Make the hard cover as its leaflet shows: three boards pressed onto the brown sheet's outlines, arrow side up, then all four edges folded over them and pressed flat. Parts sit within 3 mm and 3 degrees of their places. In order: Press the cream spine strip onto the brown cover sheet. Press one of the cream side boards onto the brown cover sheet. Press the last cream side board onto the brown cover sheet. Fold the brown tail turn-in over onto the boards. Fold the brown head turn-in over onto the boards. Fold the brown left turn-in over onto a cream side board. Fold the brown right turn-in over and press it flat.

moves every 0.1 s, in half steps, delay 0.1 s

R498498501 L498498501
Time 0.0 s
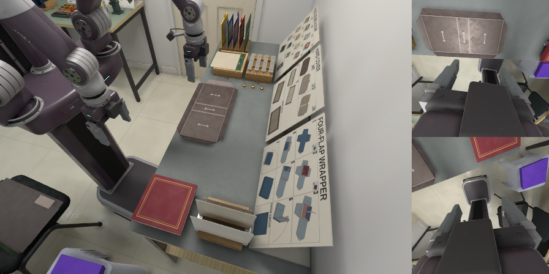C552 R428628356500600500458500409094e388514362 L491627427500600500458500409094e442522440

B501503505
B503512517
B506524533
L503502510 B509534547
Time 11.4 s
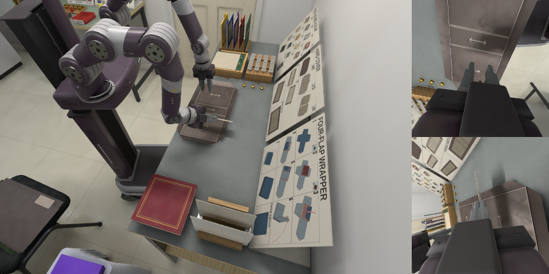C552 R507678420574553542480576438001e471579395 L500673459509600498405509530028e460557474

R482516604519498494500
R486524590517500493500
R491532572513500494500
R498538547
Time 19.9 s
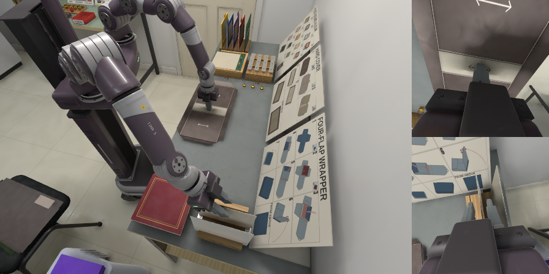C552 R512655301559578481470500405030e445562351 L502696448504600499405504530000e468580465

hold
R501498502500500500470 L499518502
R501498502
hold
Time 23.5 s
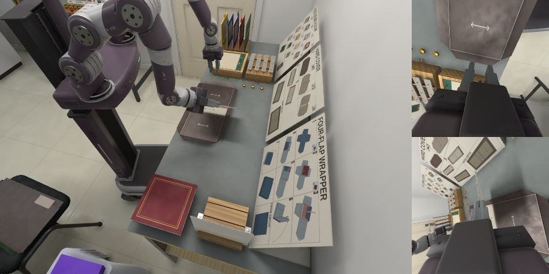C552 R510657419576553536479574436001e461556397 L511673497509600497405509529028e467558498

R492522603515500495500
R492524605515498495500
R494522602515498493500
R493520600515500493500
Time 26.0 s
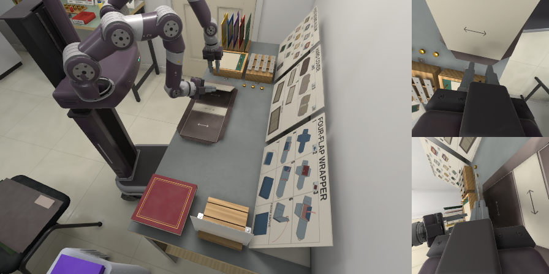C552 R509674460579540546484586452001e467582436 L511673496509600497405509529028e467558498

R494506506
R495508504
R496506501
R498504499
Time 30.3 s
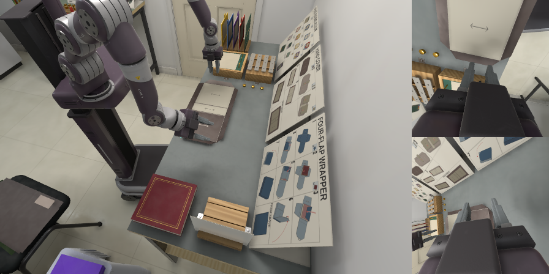C552 R501653368572567517475549416048e445547368 L511673496509600497405509529028e467558498

R496476392479502506500
R499476394481502506494
R499474394480502504500
R497474394478502505496
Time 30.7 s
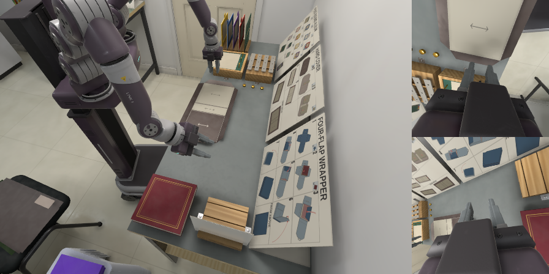C552 R500648341569572505473533410033e439544363 L511673496509600497405509529028e467558498

R496474392479502506500
R494476393479502506497
R490480392478502505500
R486482391476502505500
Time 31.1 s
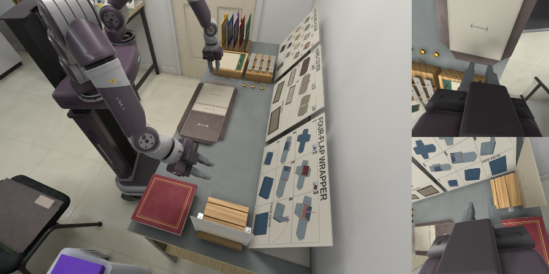C552 R499644320566575495471520406030e435545357 L511673496509600497405509529028e467558498

R482484393475502506500
R481486403475502506500
R485488423480502504500
R491490449486502502500
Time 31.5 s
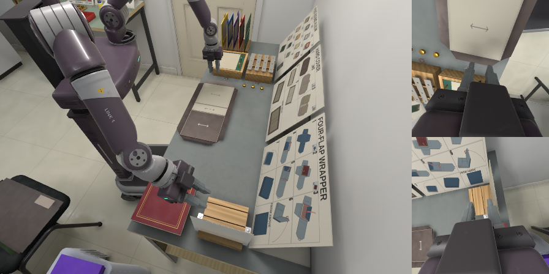C552 R496642300563576483470503405030e432549352 L511673496509600497405509529028e467558498

R495494478
hold
hold
hold
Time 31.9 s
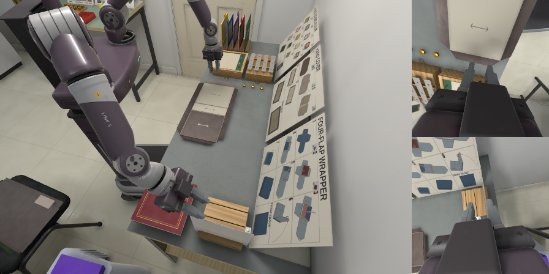C552 R495641297563575480470500405030e432549351 L511673496509600497405509529028e467558498

hold
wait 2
R497496505
R498496507
hold
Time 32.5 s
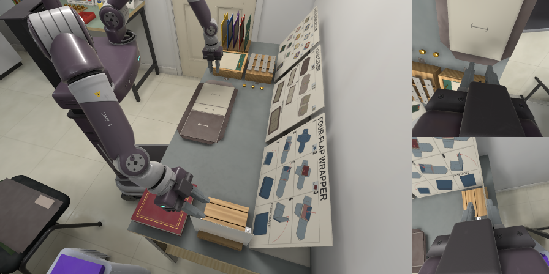C552 R495641297563575480470501405030e432549351 L511673496509600497405509529028e467558498

hold
hold
R516506491502500506500 L499514484501500502493
R533514479503500510500 L499532463501500504482
R546524471504500511500 L502548445501500504500
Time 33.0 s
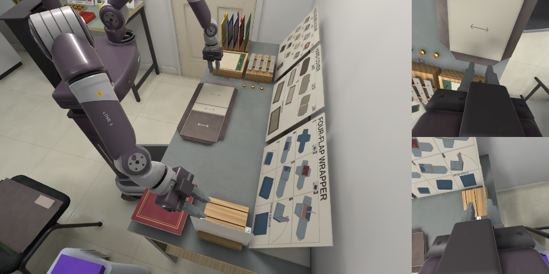C552 R498642296561577481470501405030e435553350 L511675493507600498405508529011e468562495

R551530470504500513500 L501558435501500504490
R545532476501500510500 L499560434501500504500
R537532484500500506500 L496558440501500504500
R529532491 L497546463
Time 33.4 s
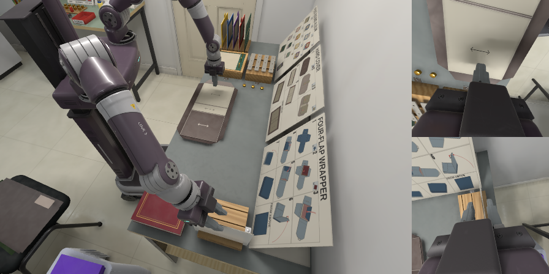C552 R508650289554583483470500405030e442565346 L512688479504600500404504529000e472574485

R522530495 L498534488
R510518499 L500526500
L499522502
L498518501
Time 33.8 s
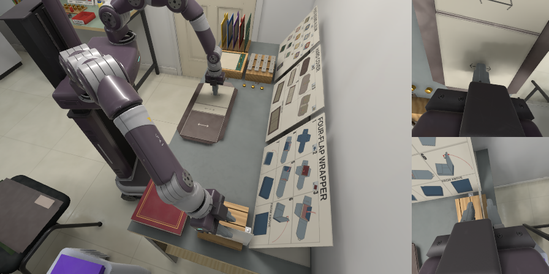C552 R512655288553583483470500405030e445571345 L512696476503600500404503529000e474580484

L498518501
L498520501
R503500503500500500469
hold
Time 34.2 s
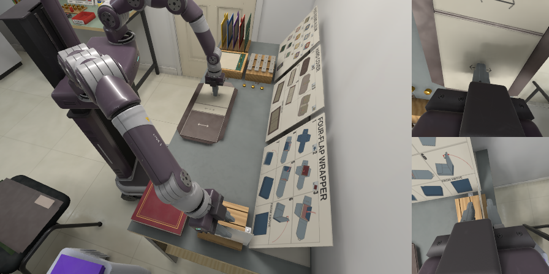C552 R512655288553583483470500405030e445571345 L512696476504600499404504529000e474580484

hold
hold
hold
hold
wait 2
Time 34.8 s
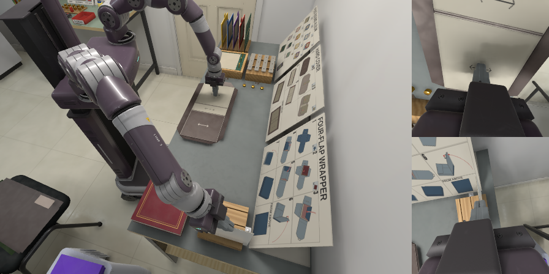C552 R512655288554583484470501405001e445572345 L512696476503600499404503529000e474580484

hold
hold
hold
R502498499
R504498499
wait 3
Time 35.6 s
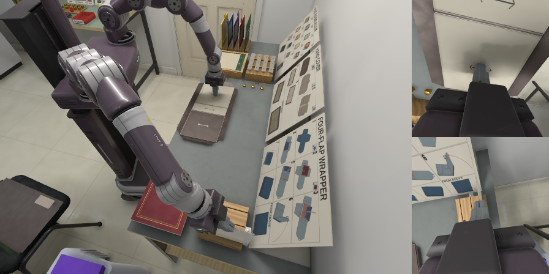C552 R512655288553583484470501405001e445572345 L512696476503600499404503529000e474580484

R502474501 L498498501
R504448505500500500500 L498474499500500500510
R506436525506500498500 L493448492499500498506
R508440554515500493500 L483434480499500498507
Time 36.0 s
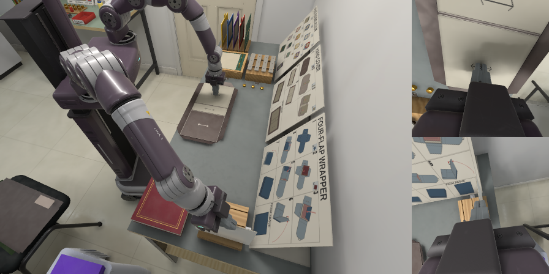C552 R514647290554583485470503405001e444566347 L512691475504600499404504529005e472575483

R512460582524500490500 L470444457499500498500
R517482604531498491500 L461460434498500499515
R509498610533498490500 L458468423498502499500
R497506612533498490500 L459468421499502496507
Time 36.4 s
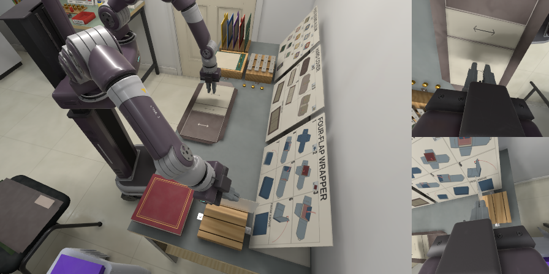C552 R517642310560580502471524408001e444557353 L504681461506600499405506530017e466565475

R481512610531498491500 L458466423499500496500
R471516609529498491500 L457466427498500499504
R468518608527498492500 L462474438498500499500
R468522608525500494500 L473480452
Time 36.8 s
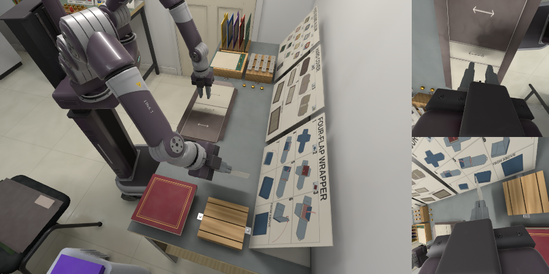C552 R511646336566573520474547416001e442551357 L495674444509600498405509530028e458559466

R470524607525498494500 L486488475
R470526607527498492500 L494496494
R471526605525498492500
R471528605525498492500
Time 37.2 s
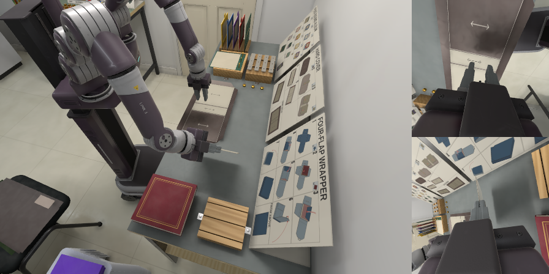C552 R506651358569564533477563426001e443551360 L494673442508600498405509530028e456558464

R471530603525498492500
R473532602523498493500
R475534602523498493500
R473536604523498493500
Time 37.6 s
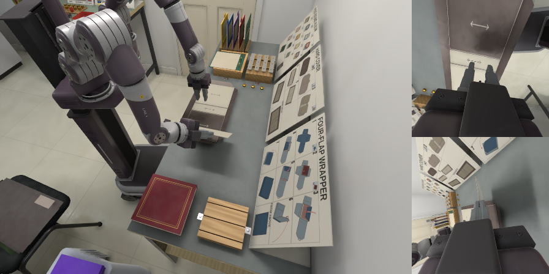C552 R501658377572555542480575436001e449558362 L494673442508600498405508530028e456558464

R472534601523500493500
R473534598522500495500
R480538584517498495500
R487544567513498496500
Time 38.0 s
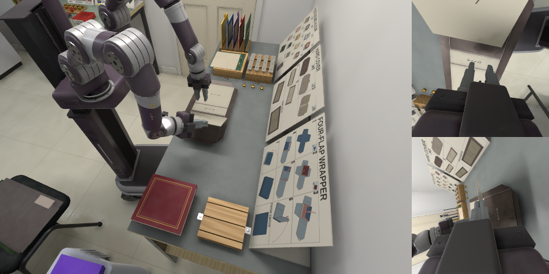C552 R496667399574544551484585449001e458571366 L494673442508600497405509530028e456558464

R493546546510500497500
R498542528506500498500
R498524513
R497506505
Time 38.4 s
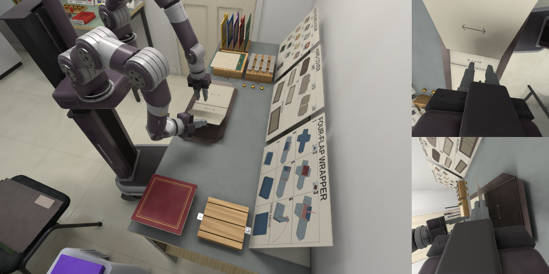C552 R496674404575541552485587452001e462582368 L494673442508600498405509530028e456558464

hold
L499498502
hold
hold
hold
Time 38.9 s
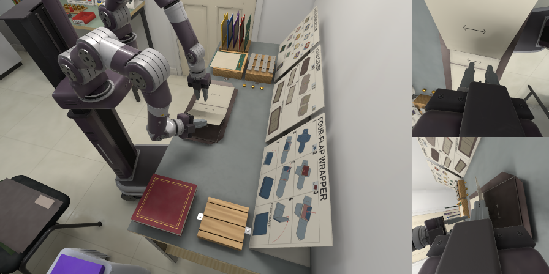C552 R496674404574542552485587452001e462582368 L494673442508600498405508530028e456558464

hold
hold
R495498504 L497498505
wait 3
R493504504499502498500
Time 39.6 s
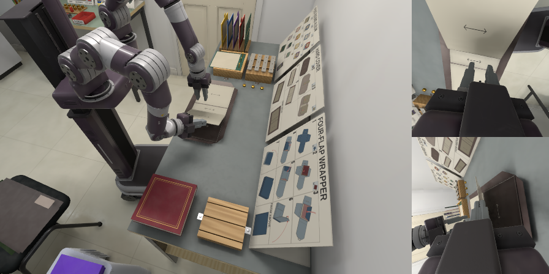C552 R496674404574542552485587452001e462582368 L494673442508600497405509530028e456558464

R488508508499504498500
R492508507
R497506505
R497504503
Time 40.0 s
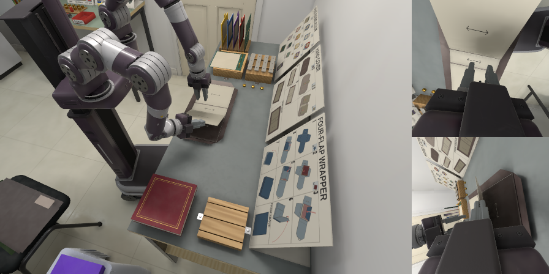C552 R495676405576541551485587452001e463585369 L494673442508600497405509530028e456558464

R497502503
hold
hold
hold
R498498501
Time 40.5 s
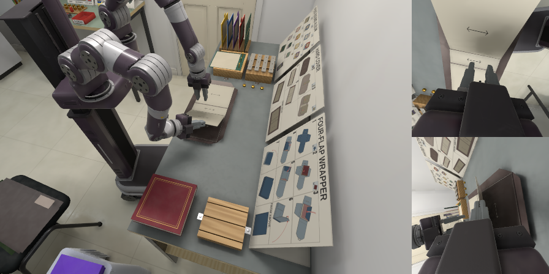C552 R494677405576541551485587452001e463585369 L494673442508600497405508530028e456558464

hold
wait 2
R499498502500500500540
R499498502500500500540
R499498502500500500540
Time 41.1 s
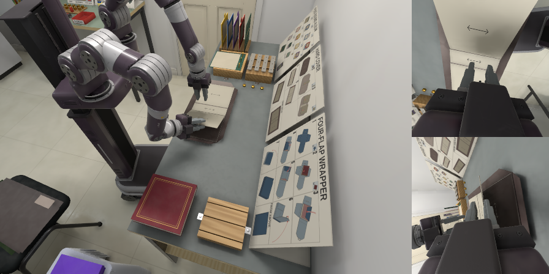C552 R495677405576541551485587453041e463585369 L494673442508600498405508530028e456558464

R499498502500500500540
R498498501500500500526
hold
R498508501
